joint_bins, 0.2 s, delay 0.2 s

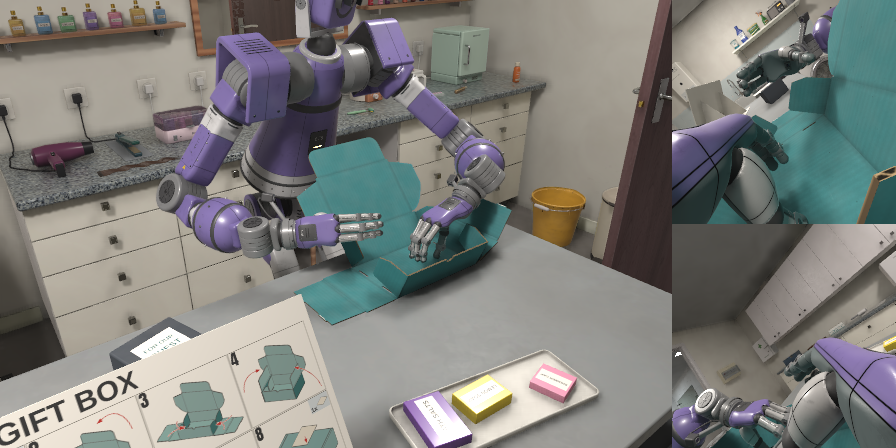R joints 5 35 1 115 128 -39 -24, 389 -125 971, 5 99 -15, 94 0 35, 96, tips 15 -14 122, 21 105 124, 4 108 124, -13 108 121. L joints 61 35 -49 96 92 -59 -56, 453 14 870, 2 -32 -95, -3 95 -32, 60, tips 15 -11 125, 21 -85 126, 4 -85 126, -12 -86 122. Torso joints 447. Base. Camera 1214 -752 1467, -74 51 -44, 58 82 -3

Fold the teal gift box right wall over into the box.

128 127 127 127 128 128 128 255 128 128 128 128 128 128 128 128 128 128 128 128 128 128 128 128 128 128 128 190 128 129 127 128 128 128 128 128 128 128 128 128 128 128 128 128
